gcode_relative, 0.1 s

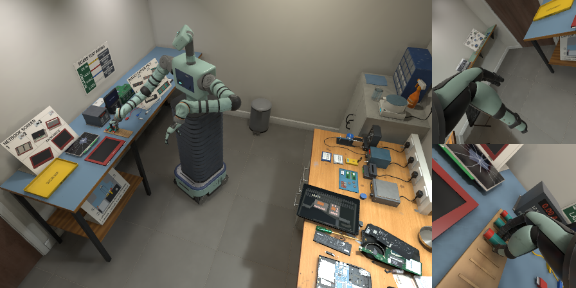R 530 -369 26, 0 0 -100, 41 -91 0, 14, tips 13 26 105, 20 53 105, 6 53 105. L 479 344 343, 0 0 -100, -100 0 0, 81, tips 13 10 103, 18 -89 104, 3 -89 105. Base. Camera 1128 1331 1413, -51 -50 -70, -69 72 -2

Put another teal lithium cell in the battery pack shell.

T1 G91 G1 X-0.1 Y-0.4 Z9.0 A0.0 B0.0 C1.5 S0.0
